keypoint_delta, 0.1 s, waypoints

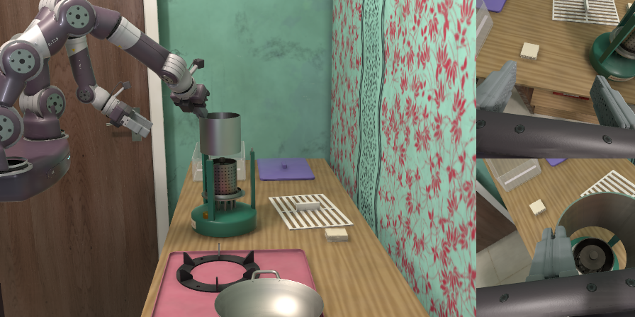R -112 253 1623, 29 64 71, 92 1 -38, 3. L -312 332 1819, 81 58 7, 5 5 -100, 94. Base. Camera 602, -1 24 97, 100 2 0

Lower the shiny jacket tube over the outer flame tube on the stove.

R499550500506500498498500502 L500500500500500500500500500 B500499500
